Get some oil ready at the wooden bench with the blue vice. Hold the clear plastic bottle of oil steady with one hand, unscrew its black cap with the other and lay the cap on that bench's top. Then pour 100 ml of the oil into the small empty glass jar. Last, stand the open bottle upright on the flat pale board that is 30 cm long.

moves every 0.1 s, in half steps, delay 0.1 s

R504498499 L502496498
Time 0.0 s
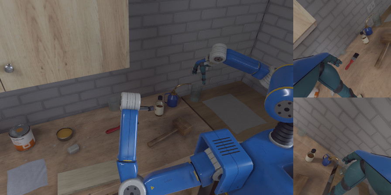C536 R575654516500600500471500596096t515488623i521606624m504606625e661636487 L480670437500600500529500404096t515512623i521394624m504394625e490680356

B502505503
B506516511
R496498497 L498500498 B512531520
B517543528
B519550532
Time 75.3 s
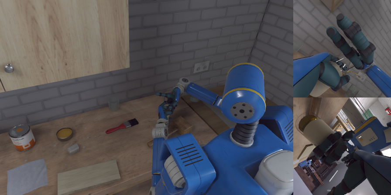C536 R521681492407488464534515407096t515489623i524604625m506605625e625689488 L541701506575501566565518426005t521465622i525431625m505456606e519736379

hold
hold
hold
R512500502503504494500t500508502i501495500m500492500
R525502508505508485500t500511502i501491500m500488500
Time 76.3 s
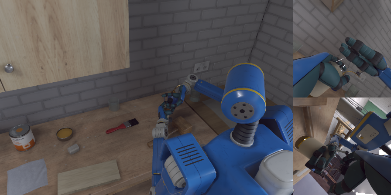C536 R530683496403511477524512404066t516506624i524589626m506586625e637685490 L541701506575501566564518426005t521465622i525431625m505456606e519736379

R515490495501526470500t500510500i500490500m500495500
R517490495499526469500t500503500i500496500m500496500
R517490497499524469500t500502500i500496500
R515490497499524471500t500502499i500497499m500497499
R513490496499524471500t500513498i499492499m500493498
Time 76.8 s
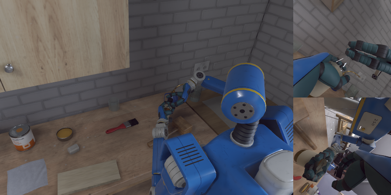C536 R534683496407536498505508400046t516516625i524578626m506577625e649676491 L541701506575501566564518426005t521465622i525431625m505456606e519736379

R511490496497524471500t500504500i500497500m500498500
R509490495495524469500t500498501i500502501m500502501
R503490494491524470500i500503500
R499488496486524473500i500502500
R497490495484524475500
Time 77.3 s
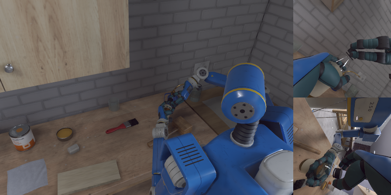C536 R536682496420558514485504401042t515518625i524576626m506576625e653664492 L541701506575501566564518426005t521465622i525431625m505456606e519736379

R495490495482524475500
R495490495482522473500
R495488495482522473500
R495488495484524473500
R495490495484524475500
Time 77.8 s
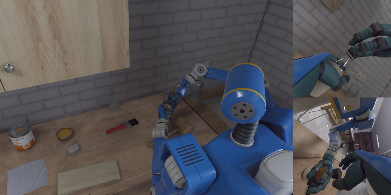C536 R536681496439577518466495406043t515518625i524576626m506576625e650655494 L541701506575501566565518426005t521465622i525431625m505456606e519736379

R496490497482524475500
R496490497482524475500
R494490497484524473500
R494490497484524473500
R494490497484524473500
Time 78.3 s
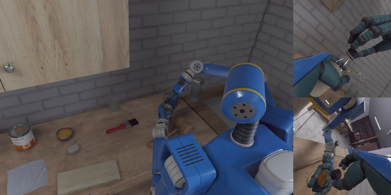C536 R536680496462591517445492417043t515518625i524576626m506576625e645646494 L541701506575501566565518426005t521465622i525431625m505456606e519736379

R494492497484522475500
R496492499485520479500
R496494499489516484500
R498494498494508491500
R501496496
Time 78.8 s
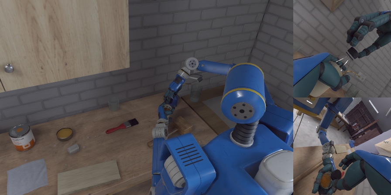C536 R535679496480597510432494427043t515518625i524576626m506576625e638640495 L541701506575501566565518426005t521465622i525431625m505456606e519736379

hold
hold
hold
R498502498
R498508498
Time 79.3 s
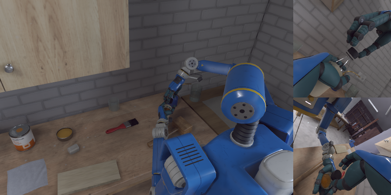C536 R535679496482598509431494428043t515518625i524576626m506576625e638640495 L541701506575501566565518426005t521465622i525431625m505456606e519736379

R498514498
R499516496
R499510496
hold
hold
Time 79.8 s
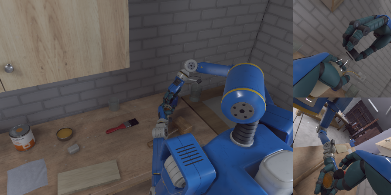C536 R535682496482598509431494428043t515518625i524576626m506576625e638642495 L541701506575501566565518426005t521465622i525431625m505456606e519736379

Rt500507500i500494500m500495500
hold
Rt500506500i500494500m500495500
Rt500506500i500494500m500495500
Rt500501500i500494500m500495500
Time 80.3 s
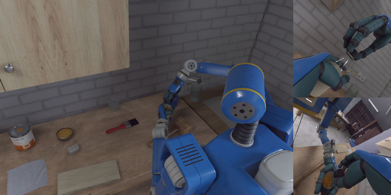C536 R535682496482598509431494428031t516524625i524570626m506571625e638642495 L541701506575501566565518426005t521465622i525431625m505456606e519736379

Ri500494500m500495500
Ri500494500m500495500
Ri500494500m500495500
Ri500499499m500495499
Rt500505499i500497499m500499499
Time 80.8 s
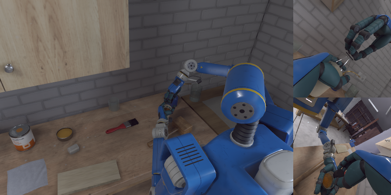C536 R535682496482598509431494428025t515523625i524562626m506563626e638642495 L541701506575501566564518426005t521465622i525431625m505457606e519736379

Rt501516496i499493498m500496498
Rt502525492i498488496m500491496
Rt501523493
Ri498488496m500490496
Rt501522493
